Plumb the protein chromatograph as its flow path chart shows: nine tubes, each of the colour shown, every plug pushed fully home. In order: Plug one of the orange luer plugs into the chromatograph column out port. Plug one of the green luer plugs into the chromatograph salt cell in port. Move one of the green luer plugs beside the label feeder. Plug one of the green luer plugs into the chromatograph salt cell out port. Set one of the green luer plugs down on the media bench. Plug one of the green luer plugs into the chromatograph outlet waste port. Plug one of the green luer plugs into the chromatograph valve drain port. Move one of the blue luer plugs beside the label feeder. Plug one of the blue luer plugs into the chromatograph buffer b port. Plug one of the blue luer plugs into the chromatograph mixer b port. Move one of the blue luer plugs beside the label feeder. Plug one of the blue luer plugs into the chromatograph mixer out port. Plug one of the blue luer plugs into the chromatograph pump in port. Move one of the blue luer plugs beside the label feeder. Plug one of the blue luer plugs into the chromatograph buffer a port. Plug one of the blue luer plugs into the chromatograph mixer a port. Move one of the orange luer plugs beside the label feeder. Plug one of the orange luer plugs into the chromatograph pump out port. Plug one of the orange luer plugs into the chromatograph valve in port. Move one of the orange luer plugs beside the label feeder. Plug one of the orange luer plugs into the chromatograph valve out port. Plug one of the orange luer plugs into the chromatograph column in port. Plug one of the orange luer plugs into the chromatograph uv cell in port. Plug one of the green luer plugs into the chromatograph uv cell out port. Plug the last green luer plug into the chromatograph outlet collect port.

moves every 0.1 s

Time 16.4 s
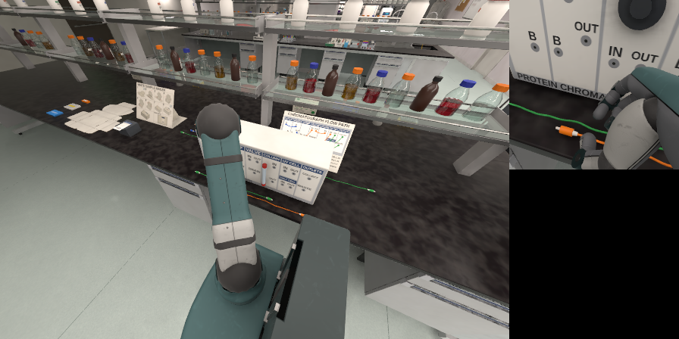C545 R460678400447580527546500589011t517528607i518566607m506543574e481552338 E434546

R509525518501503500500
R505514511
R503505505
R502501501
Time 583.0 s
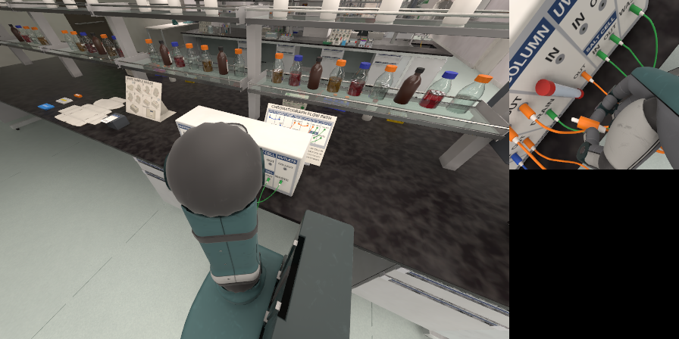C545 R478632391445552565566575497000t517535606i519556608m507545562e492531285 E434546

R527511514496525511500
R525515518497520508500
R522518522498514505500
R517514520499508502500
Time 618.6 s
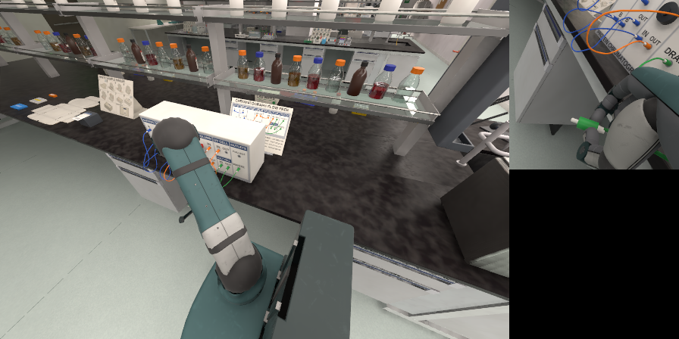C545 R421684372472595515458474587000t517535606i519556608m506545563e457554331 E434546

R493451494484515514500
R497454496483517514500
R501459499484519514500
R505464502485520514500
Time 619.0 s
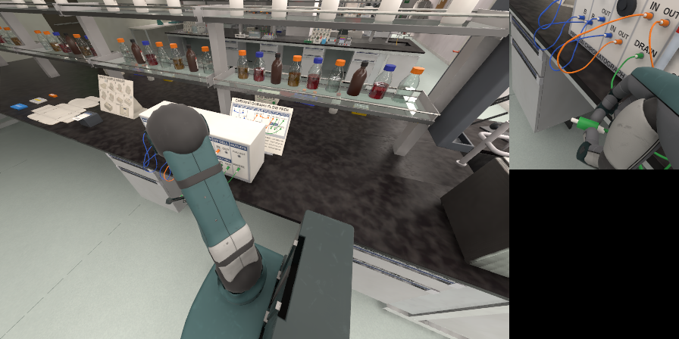C545 R419664369455589502485490598000t517535606i519556608m506545563e470540313 E434546

R508469504485520514500
R510472505485521513500
R512475505486521513500
R514476506487522513500
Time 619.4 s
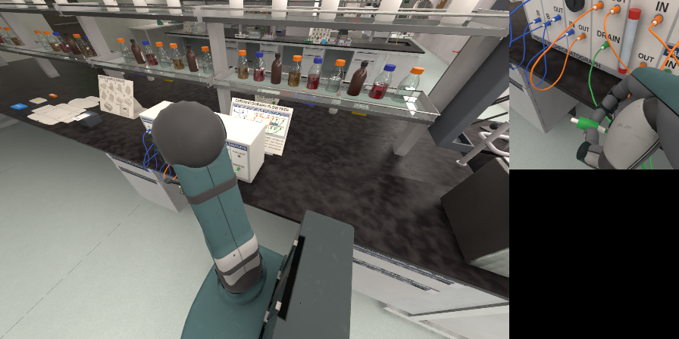C545 R422651371438578500516512598000t517535606i519556608m506545563e479534302 E434546

R514477507487522513500
R514477507487522512500
R514478507487522512500
R514478508488523512500
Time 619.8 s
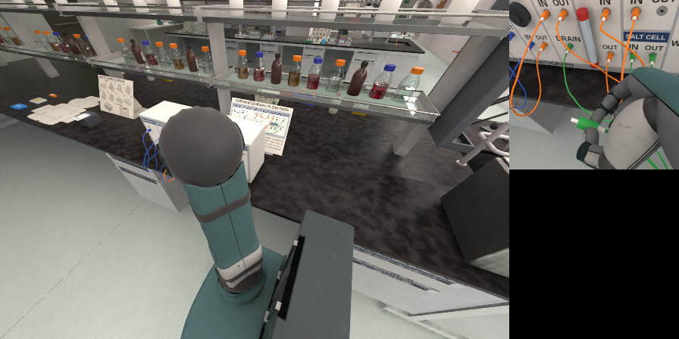C545 R427641374425566509542536584000t517535606i519556608m506545563e486532293 E434546

R515480509488523512500
R516483510489523512500
R516486512489524512500
R517489514489524512500
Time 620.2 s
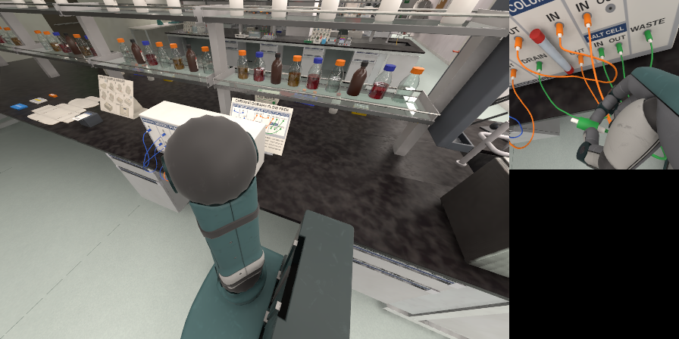C545 R433633378420554525558558558000t517535606i519556608m506545563e490531287 E434546

R518492516490524511500
R520496518490524511500
R521500521491525511500
R522503523491525511500
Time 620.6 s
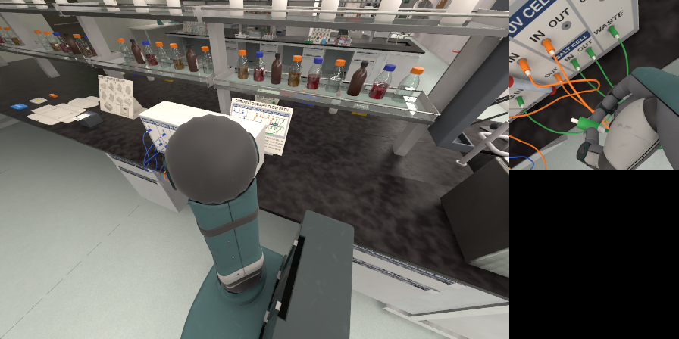C545 R441630387425546546562574526000t517535606i519556608m506545563e490531288 E434546

R523505525492525511500
R524507526492526511500
R524509528492526511500
R524510529493525510500
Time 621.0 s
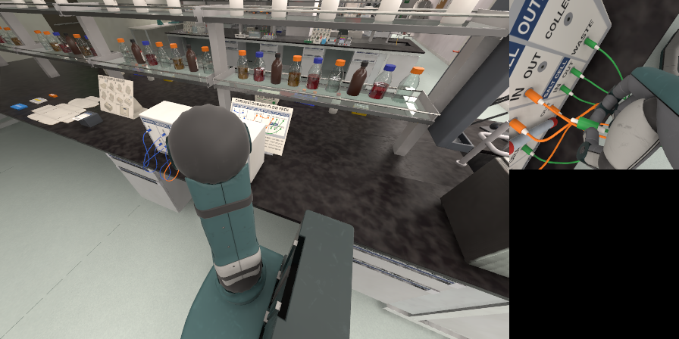C545 R451633398439542567552585494000t517535606i519556608m506545563e487532297 E434546

R522514529495520507500
R519518528497514504500
R514514524499509502500
R510507518
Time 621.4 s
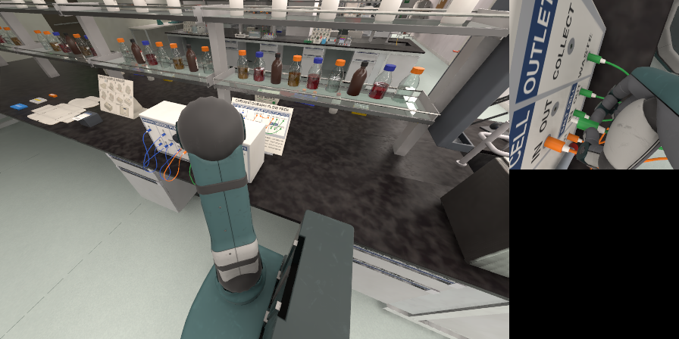C545 R458639410452542577542588478000t517535606i519556608m506545563e485535308 E434546

R506502509500502500500
R503500503
hold
hold
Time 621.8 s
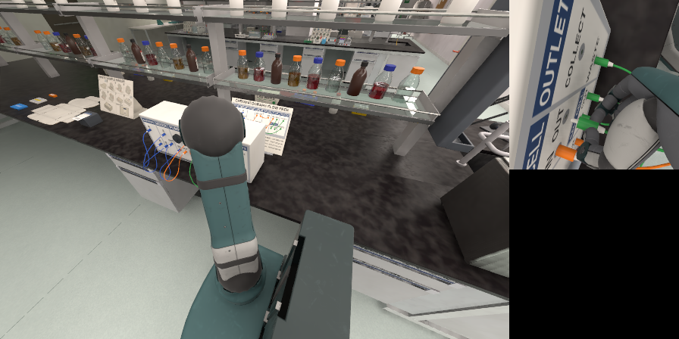C545 R460640413454542578542588477000t517535606i519556608m506545563e485536311 E434546

hold
hold
hold
hold
R501500502
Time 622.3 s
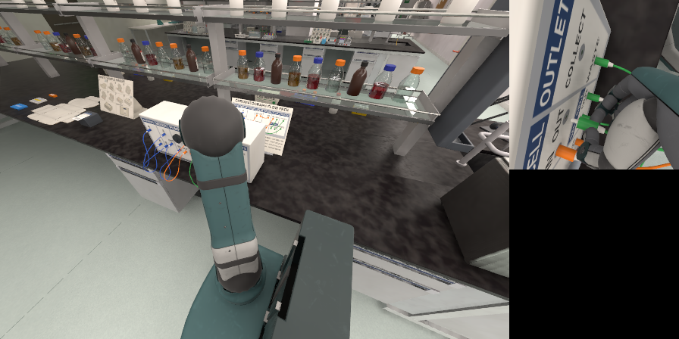C545 R460640413454542578542588477000t517535606i519556608m506545563e485536311 E434546

R502501504500500499500
R502501505
R502501503
R502500502
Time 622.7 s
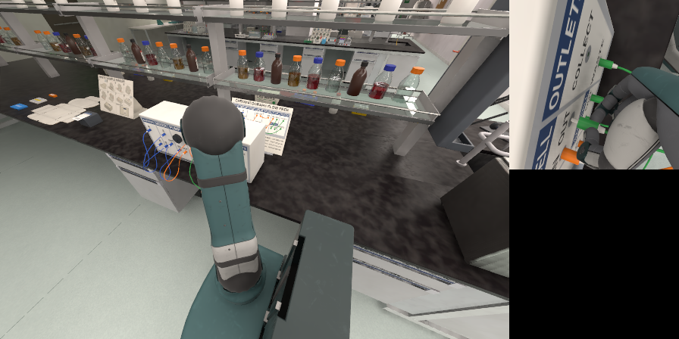C545 R461640414454542578542588477000t517535606i519556608m506545563e485536312 E434546

R501499502
R501500502
hold
hold
